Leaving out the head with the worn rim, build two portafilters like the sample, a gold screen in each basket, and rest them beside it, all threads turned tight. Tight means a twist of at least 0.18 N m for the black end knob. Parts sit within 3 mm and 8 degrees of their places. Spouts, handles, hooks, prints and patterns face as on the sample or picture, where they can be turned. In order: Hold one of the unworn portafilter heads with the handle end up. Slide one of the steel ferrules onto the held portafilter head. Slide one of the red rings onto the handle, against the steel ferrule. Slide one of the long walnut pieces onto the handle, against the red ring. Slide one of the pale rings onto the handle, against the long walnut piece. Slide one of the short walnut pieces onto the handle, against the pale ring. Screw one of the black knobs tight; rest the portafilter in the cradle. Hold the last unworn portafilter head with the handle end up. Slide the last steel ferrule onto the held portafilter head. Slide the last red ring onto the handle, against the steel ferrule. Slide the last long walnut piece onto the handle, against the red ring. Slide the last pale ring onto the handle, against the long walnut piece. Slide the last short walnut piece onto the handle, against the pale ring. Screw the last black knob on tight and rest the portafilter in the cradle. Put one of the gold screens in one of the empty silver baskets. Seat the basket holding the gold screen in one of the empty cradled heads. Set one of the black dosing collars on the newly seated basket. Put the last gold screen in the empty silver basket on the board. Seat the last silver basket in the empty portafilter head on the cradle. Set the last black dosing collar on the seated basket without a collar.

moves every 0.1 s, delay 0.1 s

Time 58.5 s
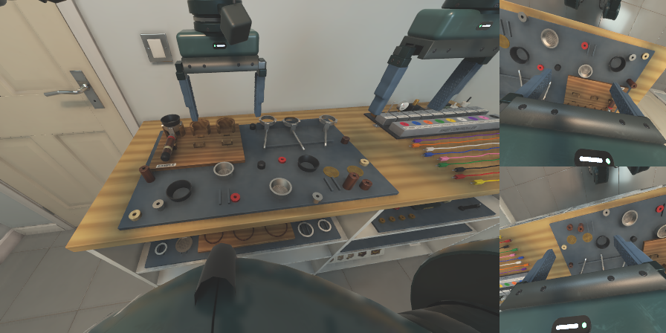C545 R568535324501600501401501487110e612491263 L487540329500600500401500486110e423497292

hold
R500497500 L500497500
R500490500e500491500 L500490500e500491500
R500482500e500482500 L500482500e500482500
R500476500e500476500 L500475500e500476500
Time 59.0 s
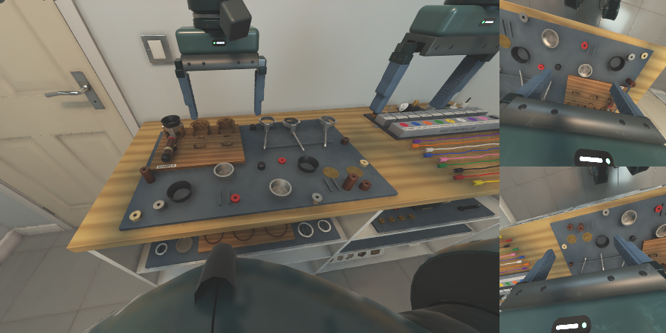C545 R568534324501600501401501487110e612492263 L487540329500600500401500486110e423498292

R500475500e499476500 L500475500e501476500
R500476500e499477500 L500476500e500477500
R500482500e501480500 L500482500e499480500
R500490500e502487500 L500490500e499487501
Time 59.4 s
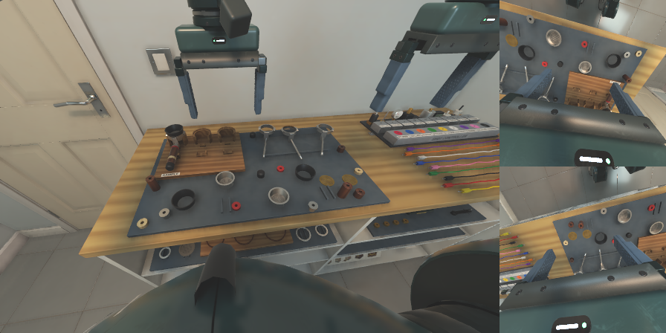C545 R568533324501600501401501487110e612492263 L487539329500600500401500486110e423498292

hold
hold
hold
hold
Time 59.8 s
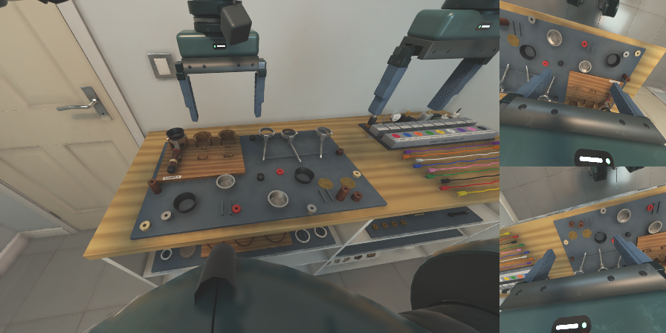C545 R568535324501600501401501487110e612491263 L487540329500600500401500486110e422497292

R500500500500500500460 L489503498501496499460
R500500500500500500460 L477506497502492498460
R499500500500500500460 L463509497503488498460
R499499500500500500460 L455511496504485497460
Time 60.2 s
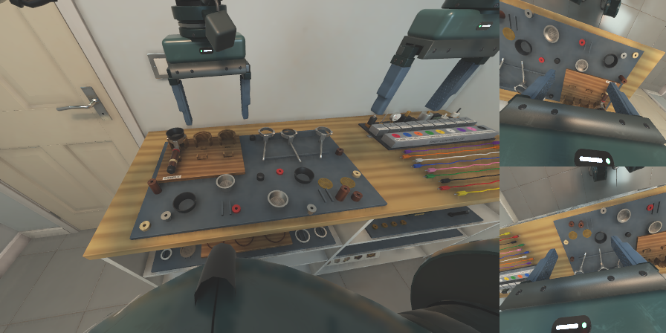C545 R568535324500600501401501487100e612491263 L482542328501600501402501480098e417498291

R500500500500500500460 L451513495504483497460e451506475
R500500500500500500460 L450513495504483497460
R500500500500500500466 L450512495505483497500
L450512496505483497500
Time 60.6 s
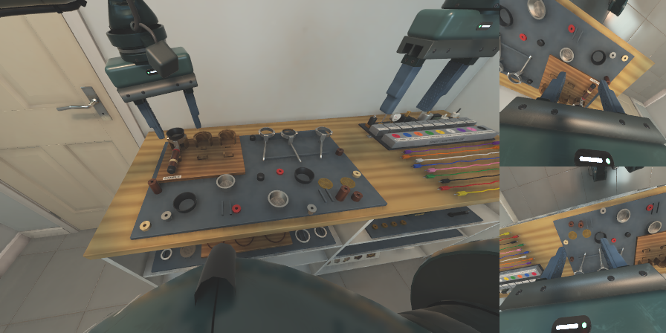C545 R568535324500600501401500487060e612491264 L460547326504599509411508456057e398501282

L449513495504483497500
L450513495504483497500e465517465
L450513495504483497500e468517463
L450512495504483497500e471520463
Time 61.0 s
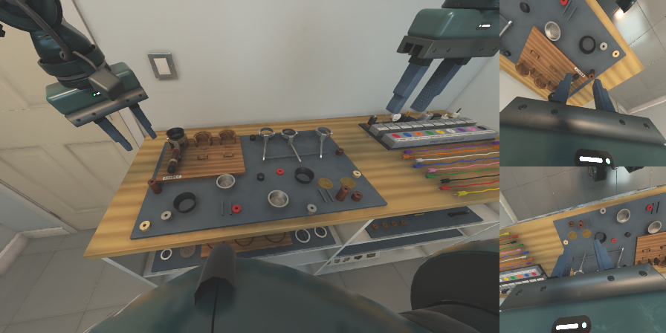C545 R568535324500600500401500487039e612491264 L439553324506598517425516436040e381508268

L450512496505483497500e474523463
L450512496505484497500e478524463
L453511495504485497500e482523465
L458510495503486497500e487520470
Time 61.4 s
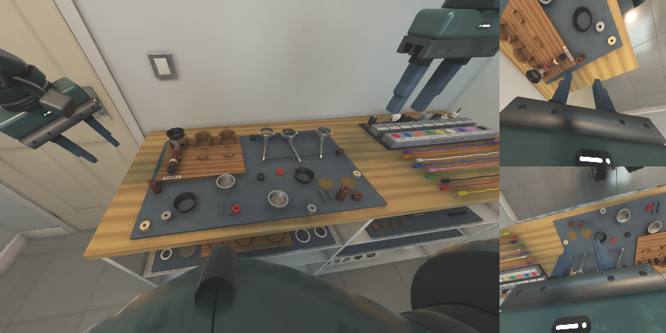C545 R568535324500600500401500487039e612491264 L418558322506597525443524421040e370517253

L468508497502489498500
L478505499502490499500
L489503499500485497500
L496501500499476493500
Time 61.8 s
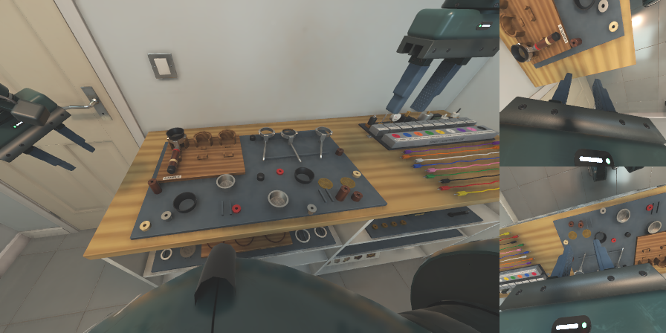C545 R568535324500600501401500487039e612491264 L406561321505595529458529414040e365524243

L499500500498465489500
L500500500498457487500
L501500500498453486500e500497499
L501500500498452485500
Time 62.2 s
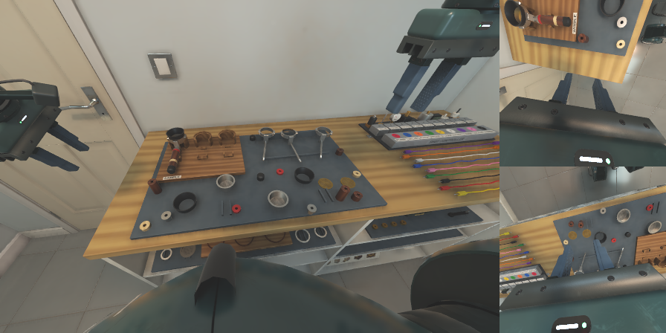C545 R568535324500600501401500487039e612491264 L405561321505596529503529404040e365525242

L500499500498453485500
L500500500498453485500
L500500500497452485500
L500500500497453485500e500497498
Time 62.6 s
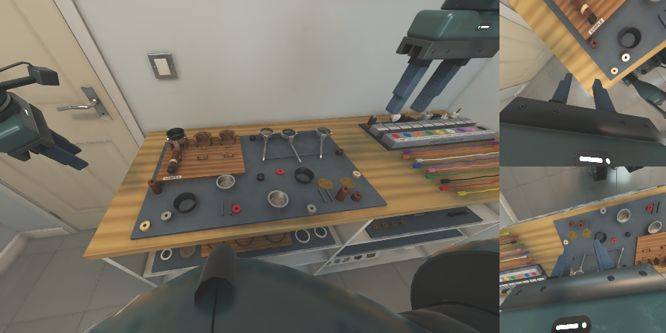C545 R568535324500600501401500487039e612491264 L406561321505595530574516435040e365525242

L500500500498460487500
L500500500499469491500
L500500500499482495500
hold
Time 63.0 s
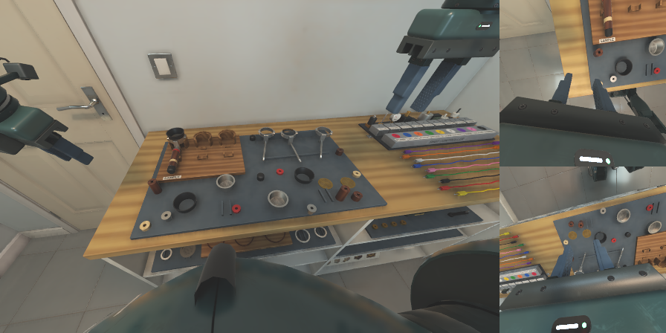C545 R568535324500600500401500487039e612491264 L406561321505596529598501482040e365524242

hold
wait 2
R502500499500502500500
R505500499501505500500
R509500499501509501500
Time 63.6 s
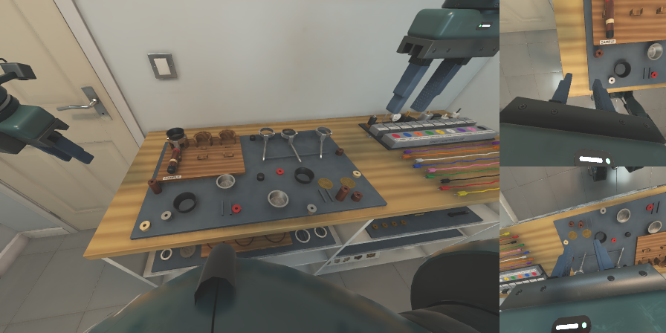C545 R568535324500600501401500488039e612491263 L406561321505596529599500484040e365524242

R513499499502512501500
R516499499502516502500
R518500498502519503500e509508486
R521501498502522503500e510509484
